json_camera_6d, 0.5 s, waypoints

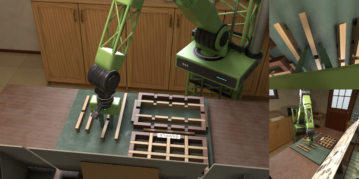R -110 150 1350, 0 79 61, -99 -10 12, 27. Camera 954, 0 -80 -60
{"arm": {"position": [-0.110, 0.150, 1.350], "rotation": [-0.156, 0.601, -0.784, -0.988, -0.095, 0.123], "gripper": 0.027}}

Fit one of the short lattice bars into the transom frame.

{"arm": {"position": [-0.110, 0.149, 1.351], "rotation": [-0.156, 0.602, -0.783, -0.988, -0.095, 0.124], "gripper": 0.000}}
